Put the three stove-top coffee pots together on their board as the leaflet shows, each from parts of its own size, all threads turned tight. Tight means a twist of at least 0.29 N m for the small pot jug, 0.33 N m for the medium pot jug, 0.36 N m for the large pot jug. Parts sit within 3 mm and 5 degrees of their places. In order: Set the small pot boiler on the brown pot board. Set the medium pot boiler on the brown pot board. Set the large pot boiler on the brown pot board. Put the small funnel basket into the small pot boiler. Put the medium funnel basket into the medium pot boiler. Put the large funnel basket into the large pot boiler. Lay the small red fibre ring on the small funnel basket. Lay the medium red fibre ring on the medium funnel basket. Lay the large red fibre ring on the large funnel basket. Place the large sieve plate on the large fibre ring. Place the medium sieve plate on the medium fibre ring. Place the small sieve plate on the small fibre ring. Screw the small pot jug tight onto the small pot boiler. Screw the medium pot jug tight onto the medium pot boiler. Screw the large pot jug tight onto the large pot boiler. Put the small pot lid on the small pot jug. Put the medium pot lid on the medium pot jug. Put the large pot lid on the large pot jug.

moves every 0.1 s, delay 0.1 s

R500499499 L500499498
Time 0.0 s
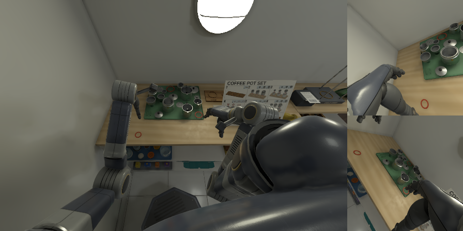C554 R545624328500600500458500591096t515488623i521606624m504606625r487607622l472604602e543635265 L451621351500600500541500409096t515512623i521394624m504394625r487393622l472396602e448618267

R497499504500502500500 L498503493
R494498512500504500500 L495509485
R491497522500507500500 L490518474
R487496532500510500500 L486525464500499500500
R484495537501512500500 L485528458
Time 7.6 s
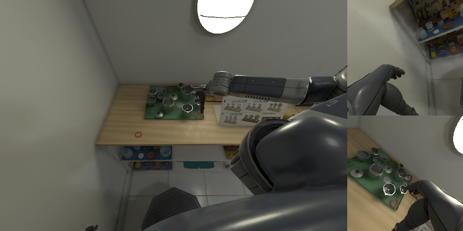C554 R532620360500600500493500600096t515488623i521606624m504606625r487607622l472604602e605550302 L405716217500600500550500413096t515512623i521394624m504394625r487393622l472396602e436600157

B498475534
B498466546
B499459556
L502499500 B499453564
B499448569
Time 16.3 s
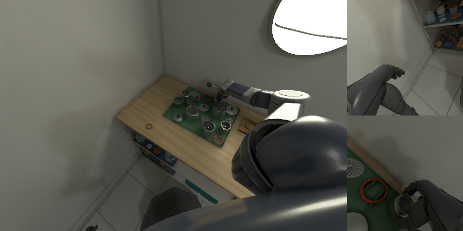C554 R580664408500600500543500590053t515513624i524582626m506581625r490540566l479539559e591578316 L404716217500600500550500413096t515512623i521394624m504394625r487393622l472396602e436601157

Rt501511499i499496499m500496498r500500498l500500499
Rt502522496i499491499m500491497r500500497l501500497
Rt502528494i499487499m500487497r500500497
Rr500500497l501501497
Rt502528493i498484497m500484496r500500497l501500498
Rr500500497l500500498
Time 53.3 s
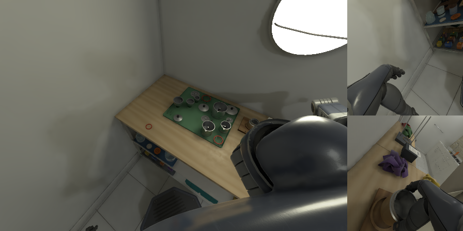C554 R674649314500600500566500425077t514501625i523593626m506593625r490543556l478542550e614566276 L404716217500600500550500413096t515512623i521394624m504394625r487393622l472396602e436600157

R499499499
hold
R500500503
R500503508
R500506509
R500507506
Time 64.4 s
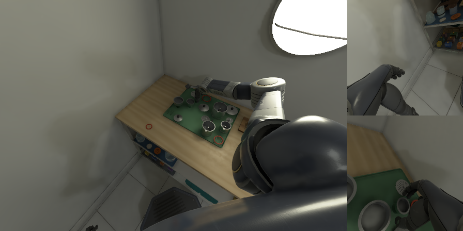C554 R542663412500600500506500600055t515512625i523582626m506582625r490540566l478539560e578575327 L405716217500600500550500413096t515512623i521394624m504394625r487393622l472396602e436600157

Rt500508500i500492500m500492500
Rt500512500i500488500m500488500
Rt500512500i500488500m500488500
Rt500511500i500492500m500489500
Rt500500499i500499500m500495500
Rt500501499i500498499m500499499
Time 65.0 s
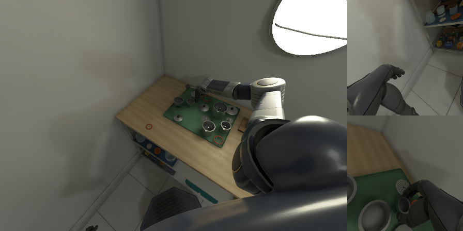C554 R542663412500600500506500600032t515523625i524570626m506570626r490540566l478539560e578575327 L405716217500600500550500413096t515512623i521394624m504394625r487393622l472396602e436600157

Rt500506498i500496499m500498498r500500498l501501498
Rt500509499r500500497
Rl501500497
Rt501507499i499496499r500500497l500500497
Rm500497499r500500497
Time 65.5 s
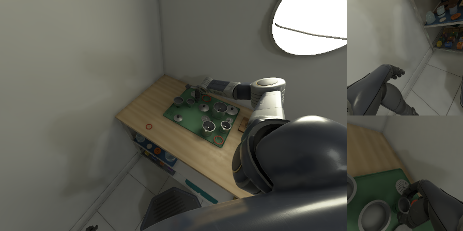C554 R542663412500600500506500600031t515523624i524569625m506569625r490540564l479540558e578575327 L405716217500600500550500413096t515512623i521394624m504394625r487393622l472396602e436600157

Rl500500498
Rr500500497l500501498
R500493499
R500483499
R504470497500503500500r499501498l500501498
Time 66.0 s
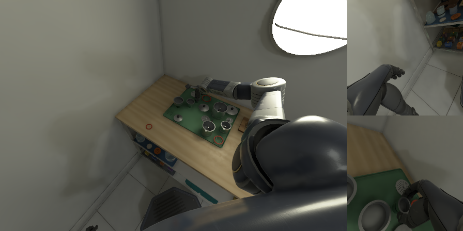C554 R542662412500600500506500600031t515523624i523569625m506569625r490540560l479540554e578574327 L405716217500600500550500413096t515512623i521394624m504394625r487393622l472396602e436600157

R509460493500506500500e514473496
R516459488500510500500
R522469484500515500500
R525479482500517499500
R526486482499517499500e512485490
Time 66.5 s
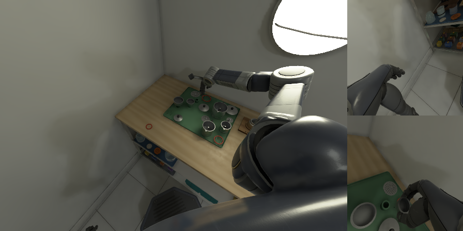C554 R548644408500600500521500598031t515523624i523569625m506569625r490541558l478541552e586562323 L405716217500600500550500413096t515512623i521394624m504394625r487393622l472396602e436600157

R526490482499517500500
R525492482499517500500
R525493481499517499500
R526495481500518499500
R526497482500518499500e507495493
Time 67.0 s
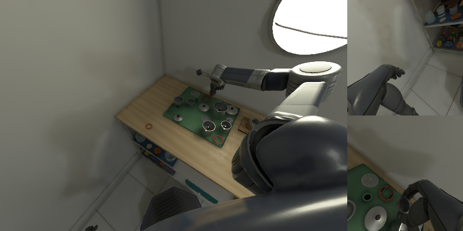C554 R562638398501600499551500586031t515523624i523569625m506569625r490541558l478541552e593556317 L405716217500600500550500413096t515512623i521394624m504394625r487393622l472396602e436600157

R526498482499517500500e506495494
R526498482499517500500e507494492
R525499481499517499500
R525500481499517499500
R525500482500517500500
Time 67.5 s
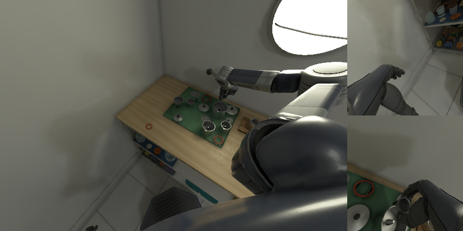C554 R577638388502600498577500564031t515523624i523569625m506569625r490541558l478541552e597554313 L405716217500600500550500413096t515512623i521394624m504394625r487393622l472396602e436600157

R526501482499517500500
R526501482499517500500e505499494
R525501482499517499500
R525501482499517499500
R526503482500518500500
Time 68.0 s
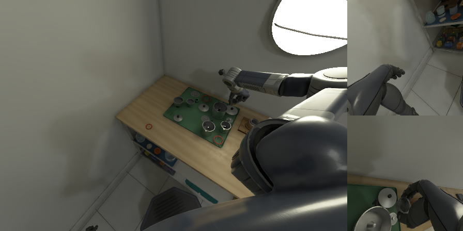C554 R591639379501600497594500535031t515523624i523569625m506569625r490541558l478541552e600555309 L404716217500600500550500414096t515512623i521394624m504394625r487393622l472396602e436601157

R526503482500517500500
R526503481499517500500e505502493
R525503482499517500500e504501494
R525503482499517499500e504503494
R525504482499517499500e504505494
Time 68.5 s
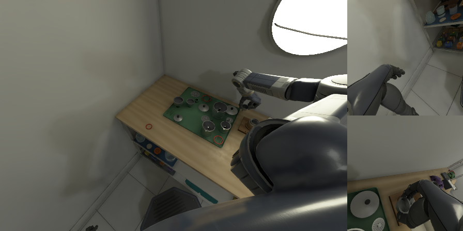C554 R605641369500600496600500503031t515523624i523569625m506569625r490541558l478541552e604556304 L404716217500600500550500413096t515512623i521394624m504394625r487393622l472396602e436600157

R525504483499517500500e504504493
R522504484500515500500
R518503486500512500500
R513502490499509500500
R508500494499506500500
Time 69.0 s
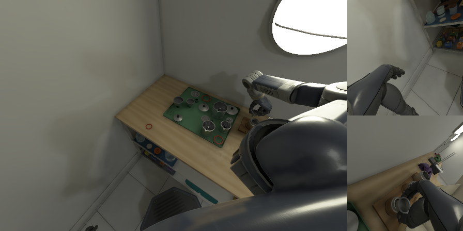C554 R618643361499600495597500474031t515523624i523569625m506569625r490541558l478541552e606559301 L404716217500600500550500413096t515512623i521394624m504394625r487393622l472396602e436600157

R503500497
hold
R499499499
hold
hold
R503504494501500500500
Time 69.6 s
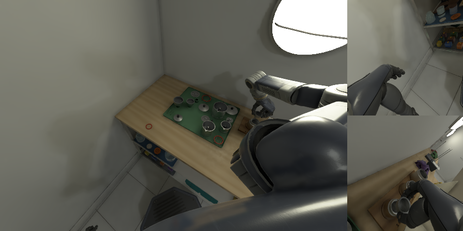C554 R620643359498600494595500469031t515523624i523569625m506569625r490541558l478541552e606560300 L404716217500600500550500413096t515512623i521394624m504394625r487393622l472396602e436600157

R506508489
R505512490
R502513495
R500513499
R499512500
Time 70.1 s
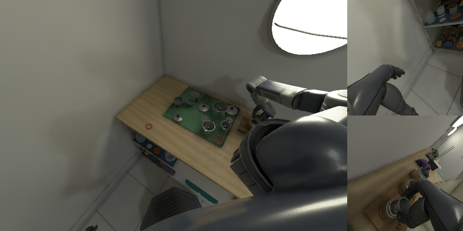C554 R622648356498600495595500469031t515523624i523569625m506569625r490541558l478541552e607562298 L404716217500600500550500413096t515512623i521394624m504394625r487393622l472396602e436600157

R499509499e498502503
R499507499
R500505499
R500504499
hold
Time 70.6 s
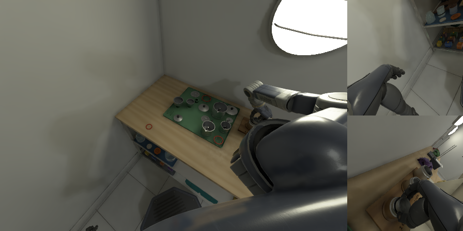C554 R622654356498600495595500469031t515523624i523569625m506569625r490541558l478541552e607565299 L404716217500600500550500413096t515512623i521394624m504394625r487393622l472396602e436601157

hold
hold
Rt500503500i500498500m500499500r500501500
Rt500499500i500499500m500499500r500500499
Rt500498500i500502500m500502500r500499500
Rt500498500i500503500m500503500r500499500
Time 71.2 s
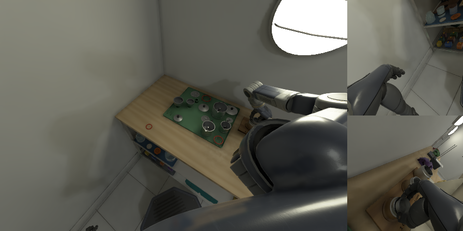C554 R622654356498600495595500469033t515522625i524569625m506569625r490541557l478541552e606566299 L404716217500600500550500413096t515512623i521394624m504394625r487393622l472396602e436601157

Rt500497500i500505500m500505500
Rt500493500i500508500m500508500r500500502l500500502
Rt500492500i500508500m500508500l501498503
Rt500494500r500501505l500499503
Ri500503500m500503500r500500504l501498503
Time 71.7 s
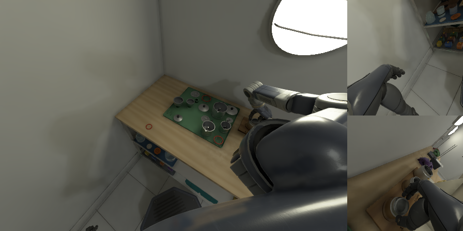C554 R622655356498600495595500469050t515514624i524579625m506579625r490541560l479540554e606566299 L404716217500600500550500413096t515512623i521394624m504394625r487393622l472396602e436601157

Rl501498503
Rr500500502l501499503
Rr500500502
Rr500500502
Rr500500502l500500501
Rl500500501
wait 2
R499494499
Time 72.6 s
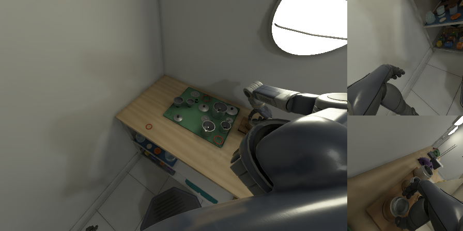C554 R622655356498600495595500469053t515512624i524581625m506581625r490541566l479539559e606566299 L404716217500600500550500413096t515512623i521394624m504394625r487393622l472396602e436601157

R499488499
R497486499501500499500
R493488500502500499500
R490493501503500499500
R489498502504500499500
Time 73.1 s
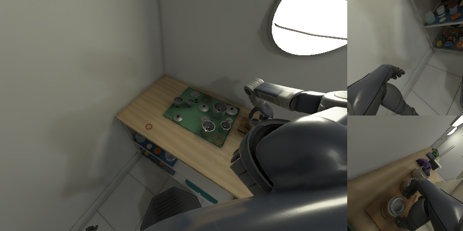C554 R621650356499600496595500469053t515512624i524581625m506581625r490541566l479539559e607563298 L404716217500600500550500413096t515512623i521394624m504394625r487393622l472396602e436601157

R493502501
R497504500
R500505498
R501504497
R501503497
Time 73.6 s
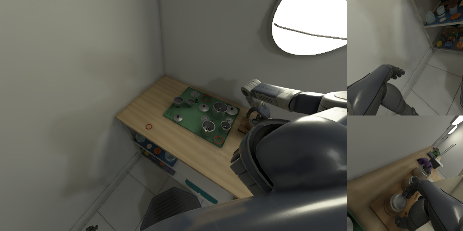C554 R618650357500600500595500469053t515512624i524581625m506581625r490541566l479539559e607564298 L404716217500600500550500413096t515512623i521394624m504394625r487393622l472396602e436601157

R501503497
R501502498
R500501499
hold
R498500501
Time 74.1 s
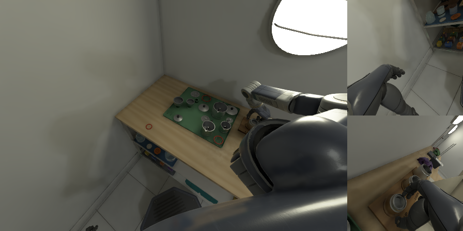C554 R618652356500600500595500469053t515512624i524581625m506581625r490541566l479539559e608565297 L404716217500600500550500413096t515512623i521394624m504394625r487393622l472396602e436601157

R498500501
R498499501
R499495501e499495503
R499491500
R499493499
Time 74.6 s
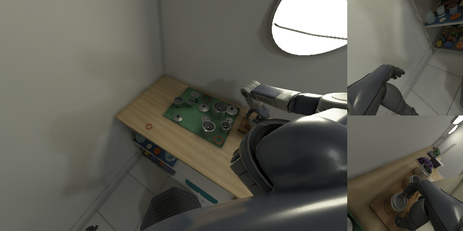C554 R618652357500600500595500469053t515512624i524581625m506581625r490541566l479539559e607564298 L404716217500600500550500413096t515512623i521394624m504394625r487393622l472396602e436600157

hold
R500499499
hold
R499498500t500496500i500505500m500505500
R494491502501498500500t500493500i500508500m500508500
R486484506501496500500t500493500
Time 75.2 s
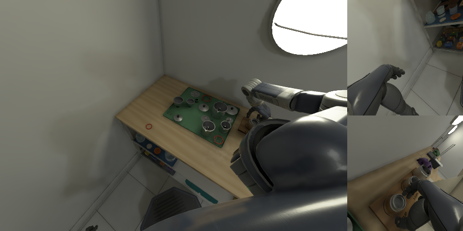C554 R617649357500600500595500469057t515511625i524583625m506583625r490541566l479539559e607562298 L404716217500600500550500413096t515512623i521394624m504394625r487393622l472396602e436600157

R473483512500491499500
R459487519500486500500e490490517
R453491523500484500500
R453493523500484500500
R453495522500483500500
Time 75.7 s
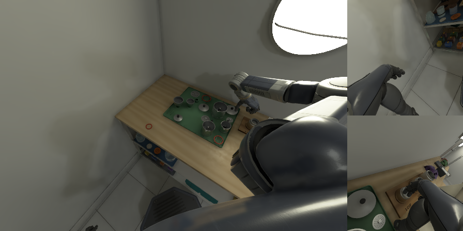C554 R599642366500600501600500491068t515505625i524588625m506588625r490541566l479539559e604558304 L405716217500600500550500413096t515512623i521394624m504394625r487393622l472396602e436600157

R453497522500483500500e481499524
R452499523500484500500e479498524
R453499523500484500500
R453500522500483500500
R453501522500483501500
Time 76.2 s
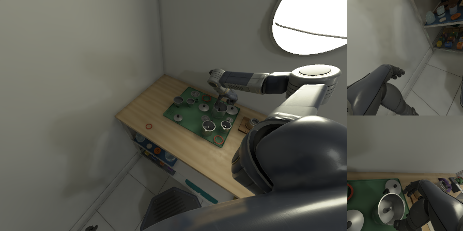C554 R573641379501600500597499523068t515505625i524588625m506588625r490541566l479539559e593558317 L405716217500600500550500413096t515512623i521394624m504394625r487393622l472396602e436600157

R453503522501484501500e474503522
R453504523501484500500
R453505522500483500500
R454507521500484500500
R459509520501486500500e471508514
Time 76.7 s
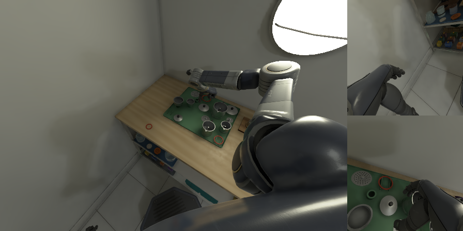C554 R546644392500600500585500552068t515505625i524588625m506588625r490541566l479539559e578562328 L405716217500600500550500413096t515512623i521394624m504394625r487393622l472396602e436600157

R465512517501487501500e473508512
R475513511501491501500
R485513506501495500500
R494508502
hold
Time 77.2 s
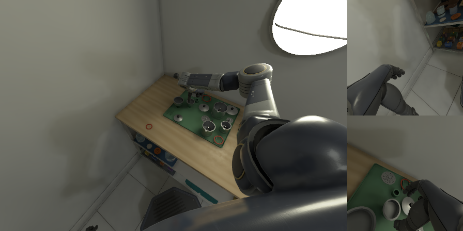C554 R532651399500600500575500566068t515505625i524588625m506588625r490541566l479539559e566567333 L405716217500600500550500413096t515512623i521394624m504394625r487393622l472396602e436600157

hold
hold
R494506501
R488513502
R490516501
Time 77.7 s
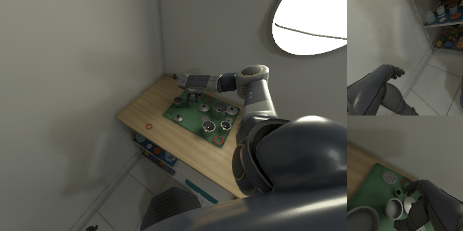C554 R531652400500600501575499566068t515505625i524588625m506588625r490541566l479539559e564568334 L405716217500600500550500413096t515512623i521394624m504394625r487393622l472396602e436600157

R496514500500499501500
R500511499
R501508499500500500500
R501504499
R500501499
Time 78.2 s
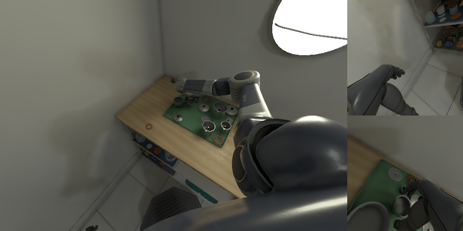C554 R528660400500600500575500566068t515505625i524588625m506588625r490541566l479539559e560573334 L405716217500600500550500413096t515512623i521394624m504394625r487393622l472396602e436600157

hold
hold
Rt500504500i500496500m500496500
Rt500512500i500488500m500488500
Ri500488500m500488500
Rt500511500i500488500m500488500
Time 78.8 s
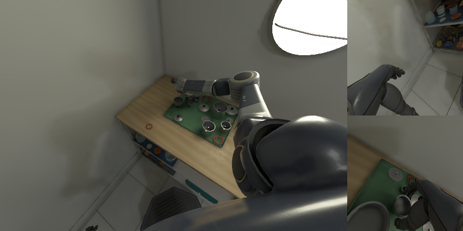C554 R528660400500600500575500566054t515512625i524581625m506581625r490541566l479539559e560574334 L405716217500600500550500413096t515512623i521394624m504394625r487393622l472396602e436600157

Rt500498500i500499500m500495500
Rt500500499i500499500m500501500
Rt501505499i500499499m500500499r500500499l500501499
Rt501509499i500497499r500500497l501500497
Ri500495499m500496499
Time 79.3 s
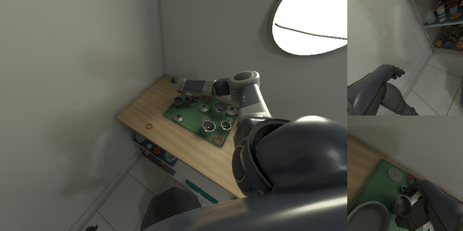C554 R528660400500600500575500566047t515514624i524577625m506576625r490541565l479539559e560574334 L405716217500600500550500413096t515512623i521394624m504394625r487393622l472396602e436600157

Rr500500497l501500497
Rt500506500i499495500r500500497l500500497
hold
Rr500500497l500501498
R500497499
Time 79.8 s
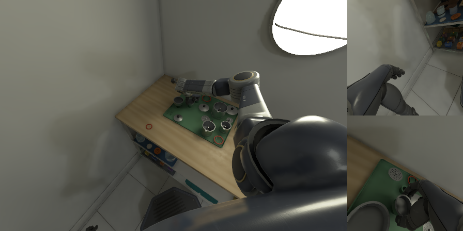C554 R528660400500600500575500566046t515515624i524576625m506575625r490540561l479539554e560574334 L405716217500600500550500413096t515512623i521394624m504394625r487393622l472396602e436600157

R500488499e502491501
R502476499m500497500r500501498l500501499e505484502
R507463497500502500500e513476499
R513456492500504500500
R525460487500508500500
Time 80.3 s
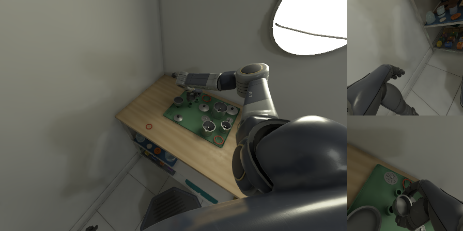C554 R530648399500600501576500565046t515515624i524576625m506575625r490541558l478541553e564567334 L405716217500600500550500413096t515512623i521394624m504394625r487393622l472396602e436600157

R536470481499512500500
R543479478499514500500e530484486
R545485477499514499500e529484484
R546489477499515499500e529489482
R546492476499515500500e529493480
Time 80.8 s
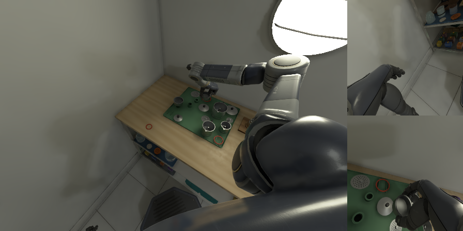C554 R551635389500600500589500546046t515515624i524576625m506575625r490541558l478541553e579556328 L405716217500600500550500413096t515512623i521394624m504394625r487393622l472396602e436600157

R547494476499515500500e527492479
R547496475498515500500
R547496475499515499500
R547498475499515499500
R546499476499515500500e521496476
